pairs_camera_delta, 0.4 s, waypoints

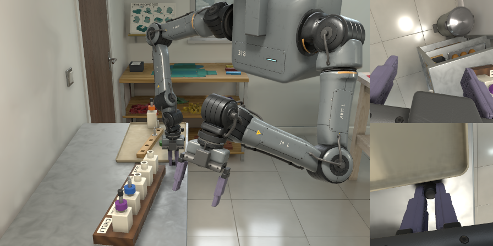R -49 173 1691, 1 93 36, 100 -1 -2, 16. L 28 170 935, -26 95 16, -89 -30 33, 94. Camera 1640, -1 -93 -36

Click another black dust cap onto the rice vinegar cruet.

R: position x=-8 y=-66 z=-49 rotation rx=-0.1 ry=-3.3 rz=-1.2 grip=-16 | L: position x=+0 y=+0 z=+0
